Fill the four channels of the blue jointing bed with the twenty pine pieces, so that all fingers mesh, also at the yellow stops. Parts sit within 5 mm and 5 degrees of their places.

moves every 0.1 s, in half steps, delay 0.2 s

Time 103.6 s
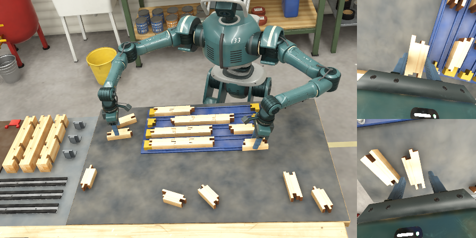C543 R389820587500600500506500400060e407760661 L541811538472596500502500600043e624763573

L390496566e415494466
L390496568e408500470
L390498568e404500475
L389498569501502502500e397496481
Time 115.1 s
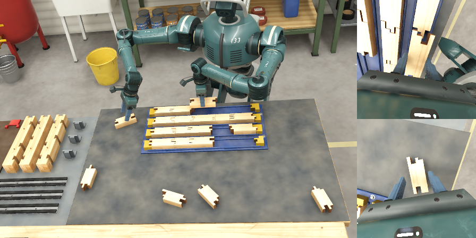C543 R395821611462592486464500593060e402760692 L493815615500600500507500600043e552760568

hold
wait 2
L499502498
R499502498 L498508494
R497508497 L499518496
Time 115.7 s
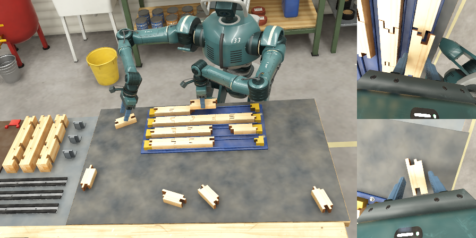C543 R395821611462591486465500594060e402760693 L493817615500600500506500600043e552762568

R497516497 L499528498
R499528498 L498530501
R500538500 L498528501
R500530500 L498520501
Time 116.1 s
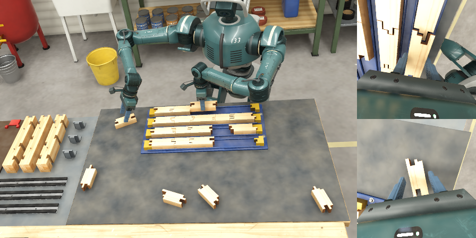C543 R394823610462591486465500594060e402760692 L493821614500600500506500600043e552764568

R500516500500500500460 L498514501500502500516
R499506498500500500460
R500502500500500500460 L500502500
R500500500500500500460
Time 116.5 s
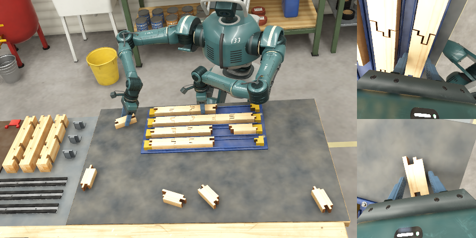C543 R394829610462591486465500594058e402762691 L493826614500600500507500600046e552766568

R500500500500500500490
R500500500500500500490
R500494500500500500490 L500496500
R500470500 L500474500
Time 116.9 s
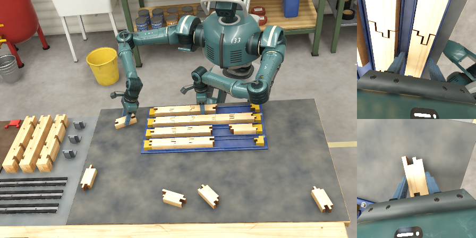C543 R394829610462591486465500594044e402762691 L493826614500600500507500600059e552766568

R505446496500496500500 L503450495500498500500
R530444475500482500500e499480488 L519448472501486502500
R558456448500464500500 L538460444500474506500
R587468426500450500500 L553474416498464509500
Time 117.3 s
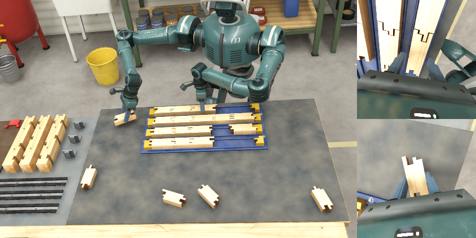C543 R395821610463591485462500593044e402761692 L493819613500600500505500600059e552763567

R605476416501442502500e506490432 L562484402498460509500
R615482415500438500500e509490423 L566486394498458509500
R619486421500436500500e515490421 L567490392498458509500
R621490426499438498500e518492424 L566494394496458507500
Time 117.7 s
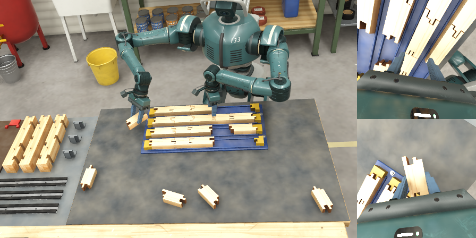C543 R415815593471591472429499571044e403758681 L505814594493600498478500597059e572760562

R624490430498438499500e524494423 L566496394496458507500
R625490436498438501500 L565496392496460507500e595496519
R629492441500436500500 L567498392493462506500
R632494446500436500500 L568500394493462506500
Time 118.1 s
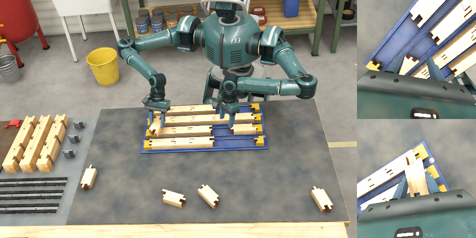C543 R442813577487591461405500531044e407756663 L520812571488599493448500585059e598760562

R632496452499436498500 L570502395493462506500
R636494458499434498500 L571500393493462506500
R637496463500432500500 L574500394493462504500
R639496469498430501500 L574502396493464504500
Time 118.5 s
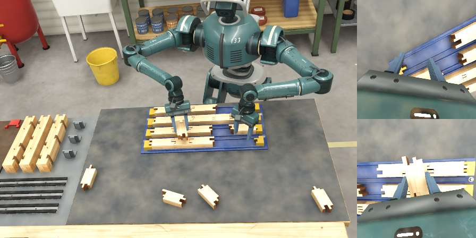C543 R471811566507592461402500482043e415756646 L535812547486598485426500567059e615760568

R638498474498430501500 L575502398491464505500e530496517
R638498480499428498500 L577502397490464503500
R637498486500424500500 L578502399492464502500
R638500490498418501500 L582506400492464502500
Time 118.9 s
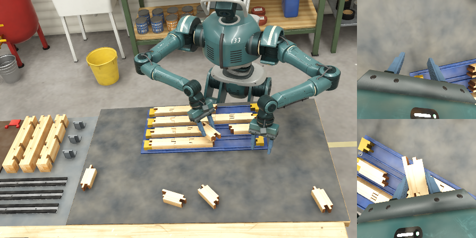C543 R501811559526592470424500434043e430758629 L551812524488596476410500544059e624761572

R633504494498418501500 L584506401490466503500
R607506497499430498500 L585506403490466501500
R577510501499446498500 L585506405492464500500
R537522500498472501500 L586508407492466500500
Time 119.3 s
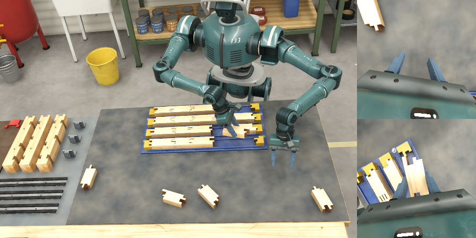C543 R531811557539592490475500403043e452762616 L570813502494595468402500518059e626762574

R510532499498492501500 L585510410491468498500e470500481
R499526498 L579512419491470498500
R498516499 L568514431491472498500
L550518450494480500500
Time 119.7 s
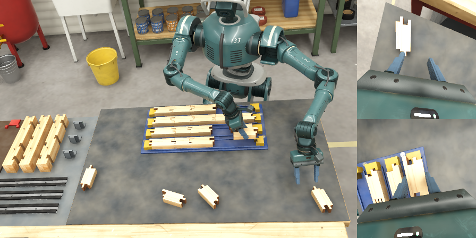C543 R538816557541591497493500400044e463766613 L589815482503593463400500493059e621763571

L531516469496488499500
L512510484
hold
hold
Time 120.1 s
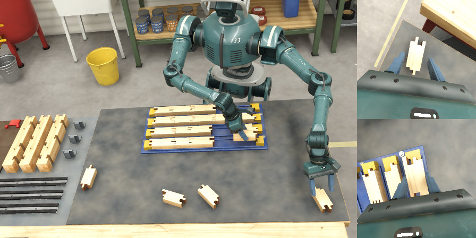C543 R538817557541591497493500400044e463767613 L599819473508591460402500480059e614764568

L498500501500500500500
R500500500
R500504500500498500500
R502512499
R502522499 L499508496500498500500
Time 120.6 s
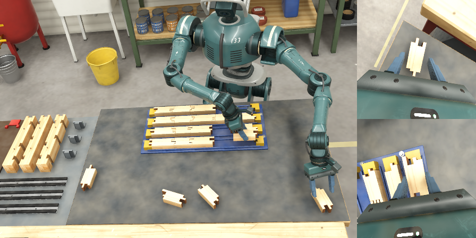C543 R538817557541591497493500400044e463767613 L599819473509591460402500479059e613764567

R500528500 L500518494
R500530500 L501530496
R502530499 L502536499
R502522499 L501530502
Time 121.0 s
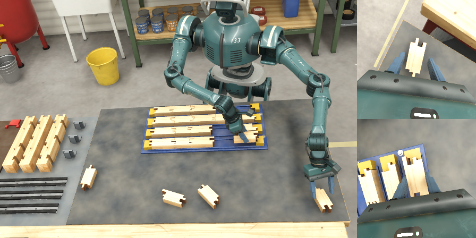C543 R538822557541591497494500400044e464769613 L599821472509591460402500479059e612765567

R500514500500500500516 L500516500500500500460
L500508500500500500460
L500502500500500500460
hold
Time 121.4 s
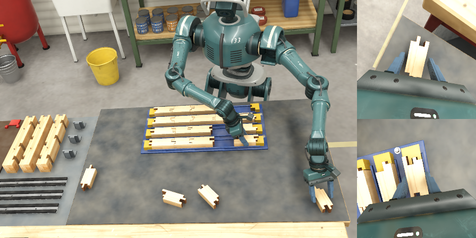C543 R538827557541591497493500400048e465772613 L599827472509591460402500478059e611768567

hold
L500500500500500500460
L500500500500500500460
L500500500500500500490
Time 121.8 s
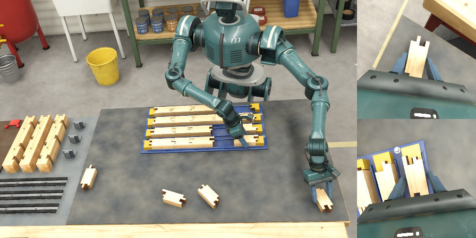C543 R538827557541591497493500400060e465772613 L599827472509591460402500478044e611768567

R500496500 L500496500500500500490
R502474499 L500470500500500500490
R497450503 L499444504
R471444521501506502500 L500436531502504501500
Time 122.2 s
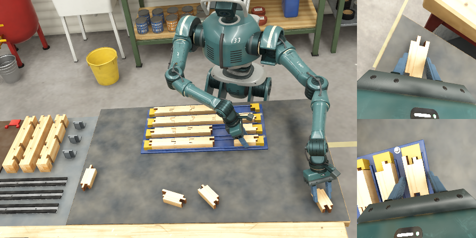C543 R538826557541591497493500400060e465772613 L599827472509591460402500478043e611768567

R436448539500514506500 L505440561507506502500
R411454554500518508500 L507444592511510503500
R396462565502520508500 L509450612515514502500
R390468573503522510500 L512458623515514502500
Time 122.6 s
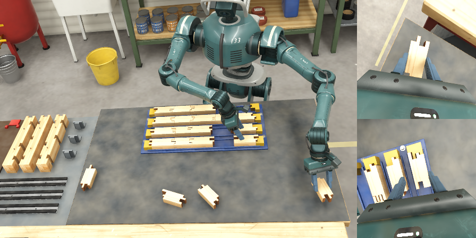C543 R532816561538592495488500401060e455765615 L599815478507592462402500481043e620762570

R388472575505524509500e399462568 L513464625515514502500
R391476577505524509500e405468577 L514468625517514501500
R387476580505522509500e414472585 L515468627517514501500
R390478581505522509500 L516470629517514501500
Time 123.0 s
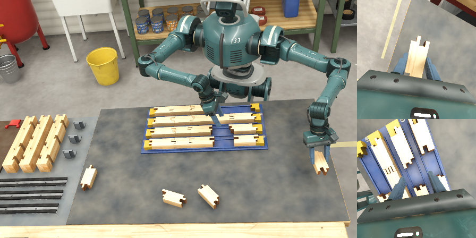C543 R509808576531595490472499404060e432758628 L602805504503595470400500491043e639759584

R393480584507522509500 L518474630516514500500
R393480586507522509500 L519476628516514500500
R395482590507524509500 L522478629516514500500
R397482591507524509500 L522480629516514500500e532508578
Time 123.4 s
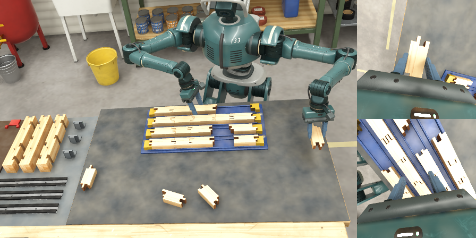C543 R485803594523597488456500410060e414753648 L605798531500598481400500501043e651759600

R398482593507522510500 L524484628516514500500e525514580
R399484597507522509500e478500637 L522490616516514498500e521516573
R403486598507522509500e490502642 L519496598514512498500e515506567
R404486600508522508500 L514506573510508499500e511492561
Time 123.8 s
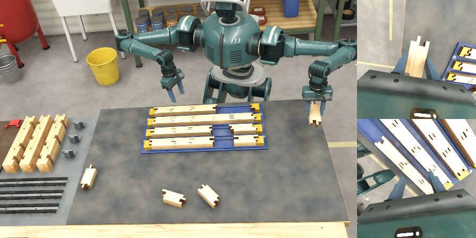C543 R462799614515598489441500419060e404752676 L610794559499600492401500512043e658761618

R406486601508522508500 L511512547508506500500e507486546
R407488605508522506500 L505508524
R410490607510524506500
R410492609510524507500
